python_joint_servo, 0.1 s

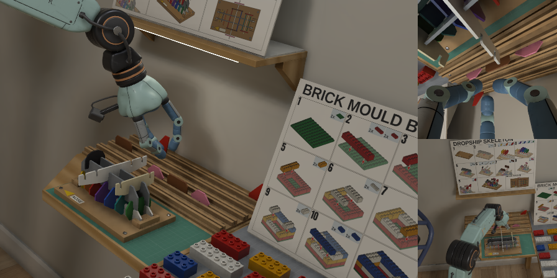R joints -5 6 93 -12 41 -43, 592 15 874, 44 -8 -90, 54 82 19, 17, tips 0 -16 147, 15 8 146, -14 8 146. Torso joints 23. Base. Camera 338 -958 1322, 31 87 -39, 95 -29 10
arm.servo_j([-0.082, 0.108, 1.626, -0.203, 0.724, -0.744])
arm.gripper.move(0.017)
arm.move_thumb(0.000, -0.016, 0.147)
arm.move_index(0.015, 0.008, 0.146)
arm.move_middle(-0.014, 0.008, 0.146)
torso.move(0.023)
base.move(0.000, 0.000, 0.000)

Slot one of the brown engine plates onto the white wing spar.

arm.servo_j([-0.146, 0.133, 1.625, -0.390, 0.711, -0.407])
arm.move_index(0.014, 0.008, 0.146)
arm.move_middle(-0.015, 0.009, 0.147)
